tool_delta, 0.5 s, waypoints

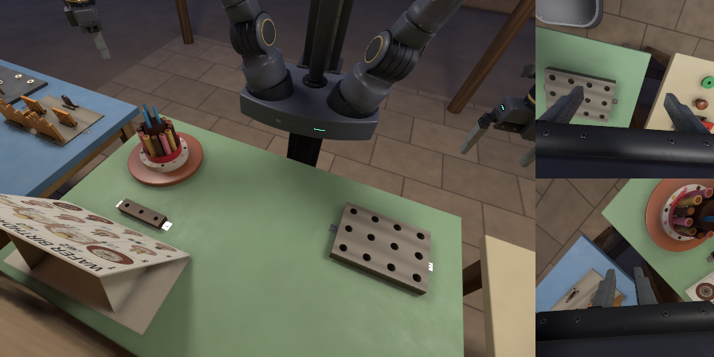R -453 370 746, 0 100 0, 45 0 -89, 24. L 502 394 395, 0 100 0, 96 0 -28, 110. Base. Camera 659, 2 78 62, 100 -3 0

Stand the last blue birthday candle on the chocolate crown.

R500500503500500500500 L500500500 B500500500
